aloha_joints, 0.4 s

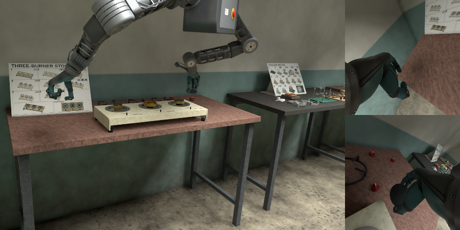R joints -41 46 -8 128 -4 -97 126, 212 -418 139, 0 -1 -100, -2 -100 1, 67, tips 15 5 125, 24 86 126, 6 87 125, -10 42 56. L joints 28 70 -62 106 21 -53 82, 486 399 177, 0 -1 -100, -92 -39 0, 18, tips 17 -24 106, 17 -71 107, 6 -43 74, -10 -40 66. Torso joints 589. Base. Camera -439 1311 490, 39 -88 -27, -90 -42 6
[0.489, 1.223, -1.084, 1.856, 0.365, -0.920, 1.428, 0.19, 0.017, -0.024, 0.106, 0.017, -0.071, 0.107, 0.006, -0.043, 0.074, -0.010, -0.040, 0.066, -0.722, 0.806, -0.148, 2.232, -0.063, -1.693, 2.207, 0.70, 0.015, 0.005, 0.125, 0.024, 0.086, 0.126, 0.006, 0.087, 0.125, -0.010, 0.042, 0.056, 0.589, 0.000, 0.000, 0.000]

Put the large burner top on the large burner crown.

[0.490, 1.223, -1.084, 1.856, 0.366, -0.920, 1.428, 0.19, 0.017, -0.024, 0.106, 0.017, -0.071, 0.107, 0.006, -0.043, 0.074, -0.010, -0.040, 0.066, -0.472, 0.738, -0.484, 2.238, -0.258, -1.738, 2.020, 0.54, 0.016, 0.025, 0.123, 0.023, 0.077, 0.125, 0.006, 0.076, 0.124, -0.010, 0.042, 0.056, 0.588, 0.000, 0.000, 0.000]
